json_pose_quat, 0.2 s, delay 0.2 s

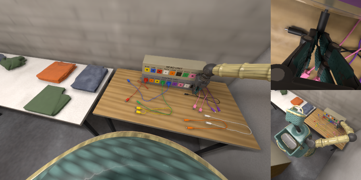R 791 -304 63, 4 0 -100, 7 -100 0, 8. Base. Camera 123 22 702, 63 19 -76, 30 -96 0
{"arm": {"position": [0.791, -0.304, 0.063], "rotation": [0.001, -0.999, -0.034, -0.018], "gripper": 0.008}, "base": [0.000, 0.000, 0.000]}

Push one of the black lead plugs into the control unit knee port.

{"arm": {"position": [0.805, -0.303, 0.063], "rotation": [0.001, -0.999, -0.032, -0.024], "gripper": 0.009}}
